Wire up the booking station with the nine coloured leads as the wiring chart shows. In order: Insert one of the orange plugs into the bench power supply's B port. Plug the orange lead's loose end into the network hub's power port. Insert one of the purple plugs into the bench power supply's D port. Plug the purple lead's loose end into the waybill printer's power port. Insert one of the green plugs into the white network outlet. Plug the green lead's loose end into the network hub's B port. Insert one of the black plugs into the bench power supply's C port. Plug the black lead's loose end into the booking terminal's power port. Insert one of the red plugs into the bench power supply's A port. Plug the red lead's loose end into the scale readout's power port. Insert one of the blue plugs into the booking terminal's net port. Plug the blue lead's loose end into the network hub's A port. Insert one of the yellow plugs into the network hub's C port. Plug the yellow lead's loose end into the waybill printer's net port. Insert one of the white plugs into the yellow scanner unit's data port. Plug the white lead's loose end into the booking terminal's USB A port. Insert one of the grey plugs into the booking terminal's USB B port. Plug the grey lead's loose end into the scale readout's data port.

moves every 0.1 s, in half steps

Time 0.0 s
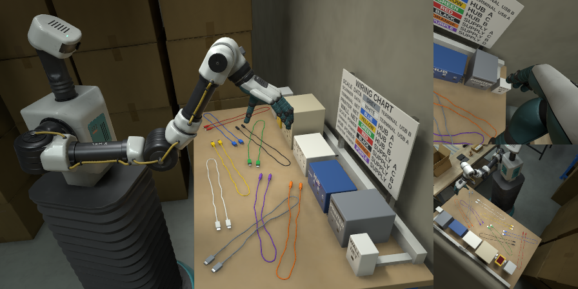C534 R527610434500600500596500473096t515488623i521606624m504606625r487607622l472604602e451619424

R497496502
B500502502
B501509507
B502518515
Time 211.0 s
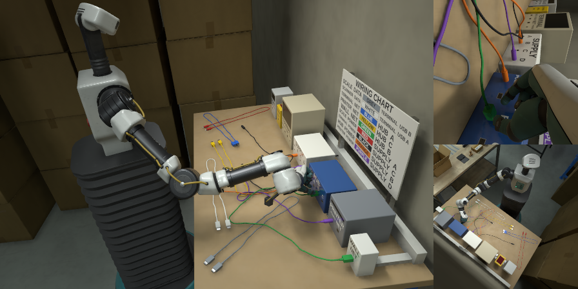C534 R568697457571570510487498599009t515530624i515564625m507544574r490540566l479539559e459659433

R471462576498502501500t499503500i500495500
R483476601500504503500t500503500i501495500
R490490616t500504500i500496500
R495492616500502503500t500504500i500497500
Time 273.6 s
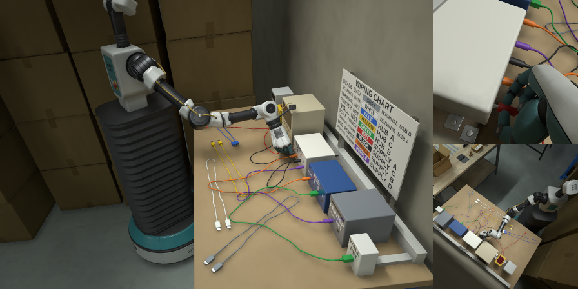C534 R566705530537591515503515401002t517533606i520555608m507545562r490543556l478542551e465660548

Rt501507496i501489494
Rt501508495i501488493
hold
hold
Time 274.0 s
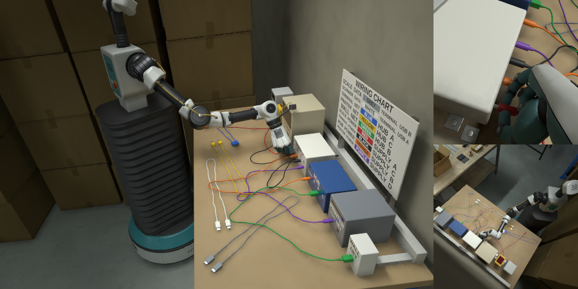C534 R566705530538591515503515401001t516534606i520555609m507545562r490543556l478542551e466660548

R504496502500506500500t503514491i503482487m500500501
R507496505500510500500t504518488i504479484
R509496505500510500500t504519487i504478483
R511496504500506500500i505478483
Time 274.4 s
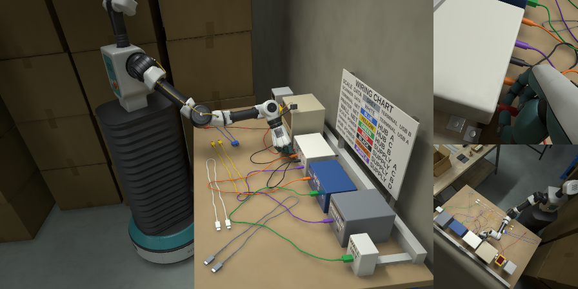C534 R567705531538592514498515401001t516534606i519555608m507545563r490543556l478542551e467660551

R514494502
R514494502
R514494502
R512496503
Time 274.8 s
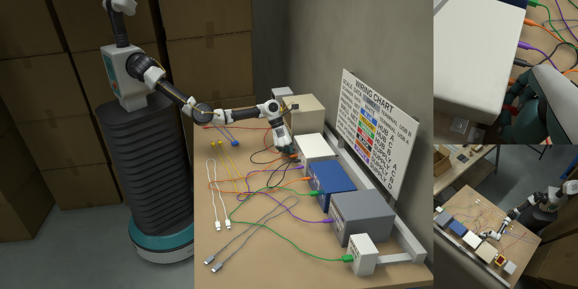C534 R568705531538592513497516401001t516534606i519555608m507545563r490543556l478542551e469659554

R511494501
R512494503
hold
R511496501
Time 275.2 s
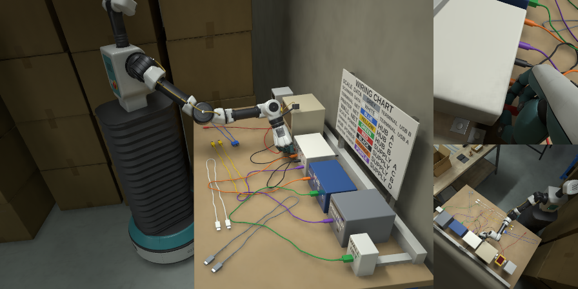C534 R568705531538592513497515401001t515535606i519556609m507545563r490543556l478542551e470659555

R502496499
R493496498502498499500
R492498499
hold
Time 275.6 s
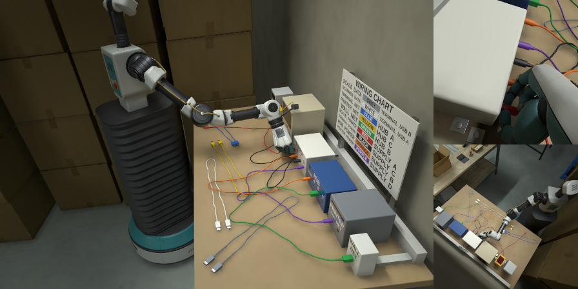C534 R568705531538591514498516401001t516534606i519555609m507545563r490543556l478542551e468659552

hold
R496496501t503516492i504483488
Rt500505497i501494497
Rt500499500i500501500
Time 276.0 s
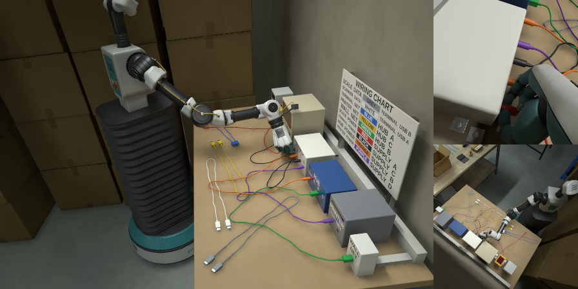C534 R568705531538591514498516401001t517534607i519555609m507545563r490543556l478542551e468659551

Rt500497500i500503500
Rt500495500i500505500
Rt500493501i499509499m500499505r500498503l501498502
Rt501496500i499509499m500500506r500497504l500499503
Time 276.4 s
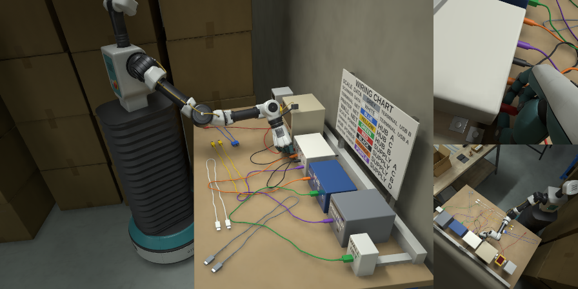C534 R568705531538591514498516401008t517529607i519559608m507545564r490543557l478542551e468660552

Rt501501499i499509499m500500506r500498507l501498506
Ri499507500m499500506l500499503
Ri498506501r500499503l501498503
Rt500501500i498505502m500499504r500500502l501499503
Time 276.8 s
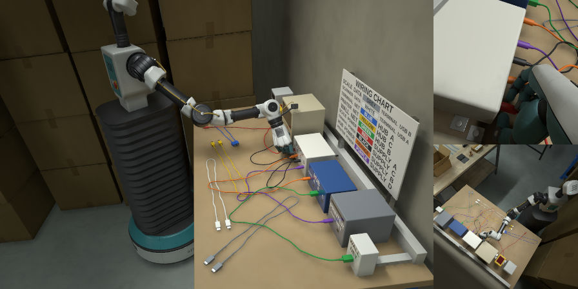C534 R568705531538591514498516401009t517529606i518564606m506544572r490540563l478540556e468660552

Rm500500502r500500502
Ri499504502m500500501r500500502
Ri499504502
R493488495t500498500i498507502r500500501
R486468496i498507502
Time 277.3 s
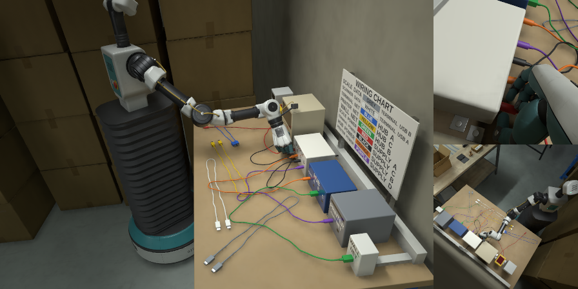C534 R567705531538592514498516401010t517529606i517565607m506544574r490540566l479539559e468660551

R472452504500492500500
R457446524499480498500i499503501l500500501
R445456549499464498500i500497499
R443472573498450501500i501495499
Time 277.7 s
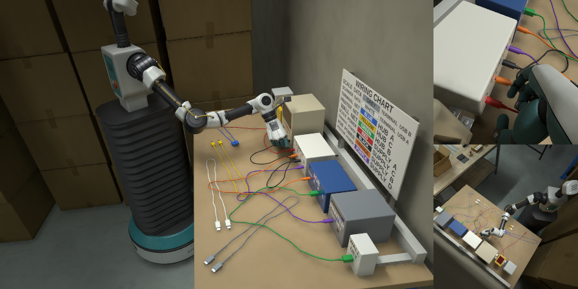C534 R560696535537591517510514402014t518528606i517571609m506544574r490540566l479539560e460659537

R449490587498442501500
R454498590498440501500
R455500592497440500500
R457500590499440498500
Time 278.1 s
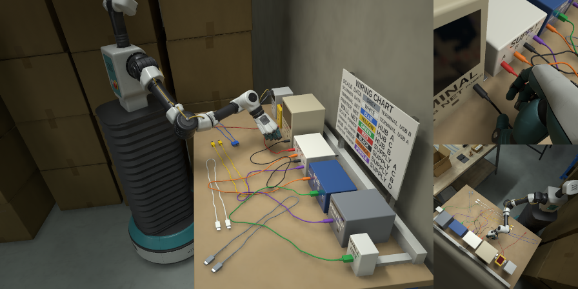C534 R550696552527592528547512413012t518528606i517567608m506544574r490540566l479539560e451656526

R457502590499438498500
R457502590499438498500
R458500589499440498500
R458502589499440498500
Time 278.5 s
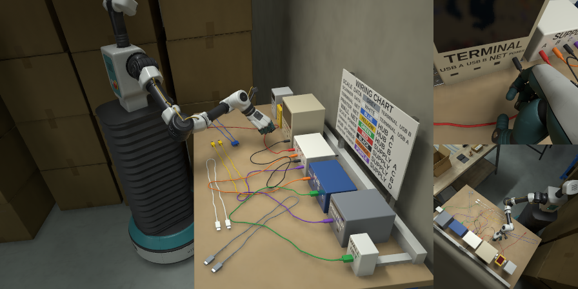C534 R542697570515592535579510440012t518528606i517567608m506544574r490540566l479539560e447656523

R456502586499440498500
R452502581499440498500
R449502574500440497500
R447502568500440497500
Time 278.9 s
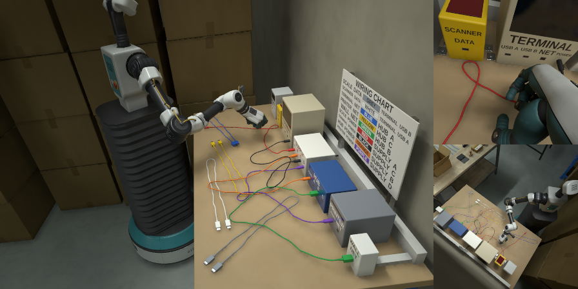C534 R532698587501593537597508477012t518528606i517567608m506544574r490540566l479539560e444659523

R442502562500440497500
R438502557500440497500
R435502549500440497500
R432502543500440497500
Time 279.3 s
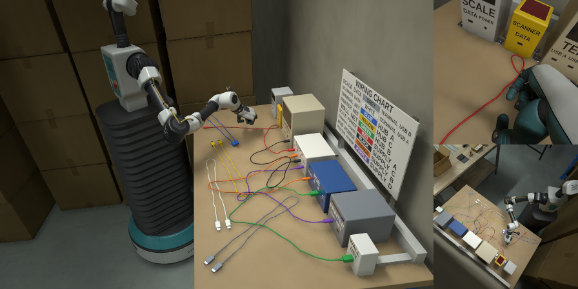C534 R519699598487593534598506519012t518528606i517567608m506544574r490540566l479539560e442656520

R430502537502442499500
R426502533502442499500
R424502532502440499500
R424502530502442499500
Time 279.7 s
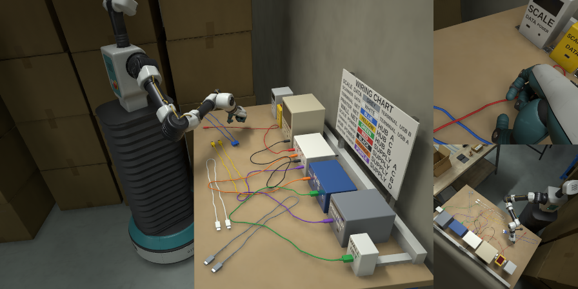C534 R504700605476593527582504557012t518528606i517567608m506544574r490540566l479539560e443650516

R424502530502442499500
R421504529502440499500
R422504531503440498500
R422502531503440498500
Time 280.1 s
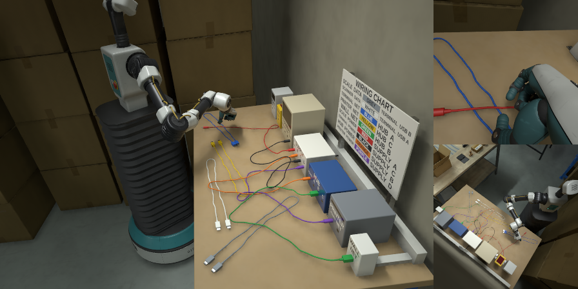C534 R490701609469593518556503583012t518528606i517567608m506544574r490540566l479539560e442653517

R427502530503444500500
R430502528501448502500
R440502524500456500500
R455500518502466499500
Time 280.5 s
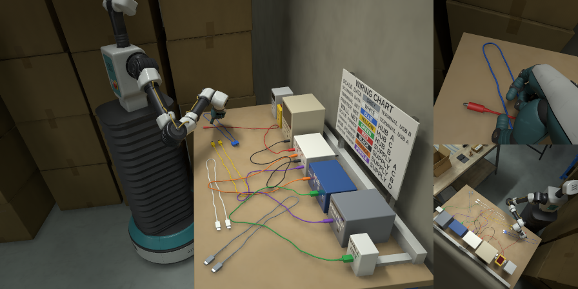C534 R474702615465593506518500598012t518528606i517567608m506544574r490540566l479539560e437666527

R472498512500478500500
hold
hold
R501498502500500500500
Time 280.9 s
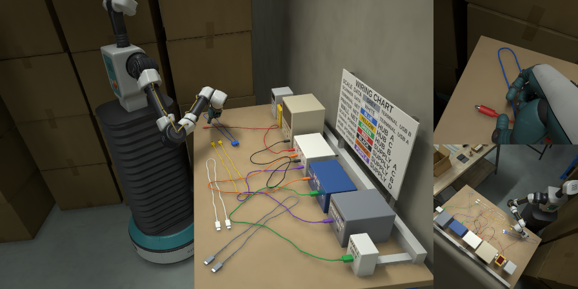C534 R470702616465594503509500600012t518528606i517567608m506544574r490540566l479539560e436670531

hold
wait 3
R500500503
hold
R500500503
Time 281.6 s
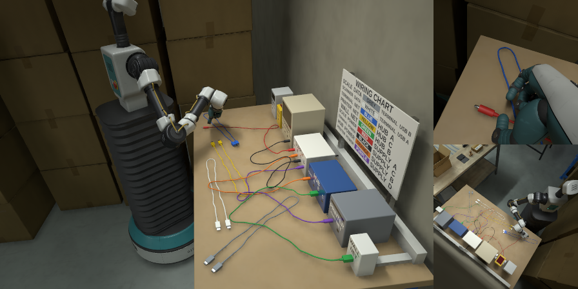C534 R470702616465594503509500600012t518528606i517567608m506544574r490540566l479539560e436670531

hold
hold
hold
R491512505
R482526506
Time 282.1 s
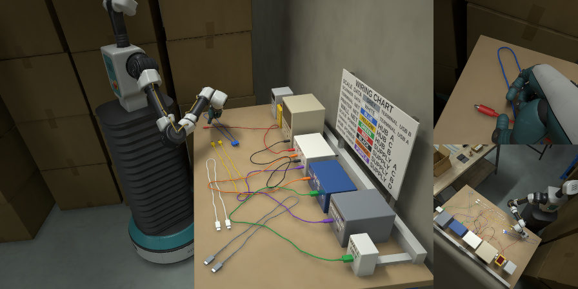C534 R470703616465594503509500600012t518528606i517567608m506544574r490540566l479539560e435671532

R472542507
R471548505500502500500
R478542505
R490530503500500500500
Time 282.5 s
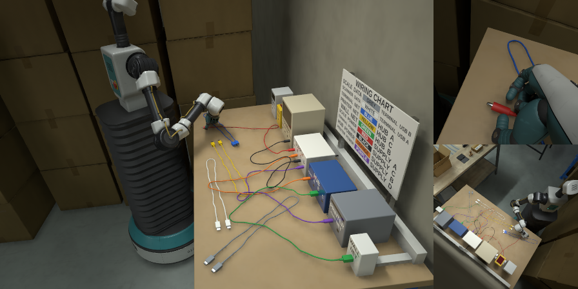C534 R465712617464593504510500600012t518528606i517567608m506544574r490540566l479539560e425678537

R497518502
R500510503
hold
Rt499501500i500497499l500501499
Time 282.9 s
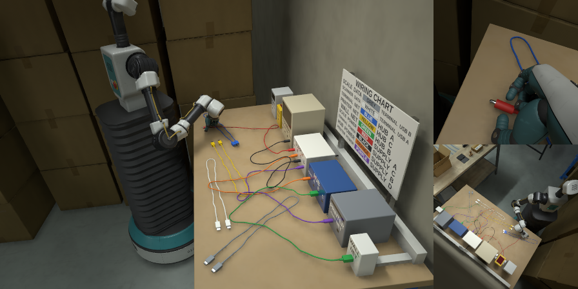C534 R465714617464593504509500600012t518527606i518566608m506544574r490540566l479539560e423679539

Rt500505498i501493497m500500497r500500497l500500498
Rt500509497i501490496l501500497
R500502503t499499501i499503501m500500501r500500501l500500501
Rt500501503i500498503r500500502
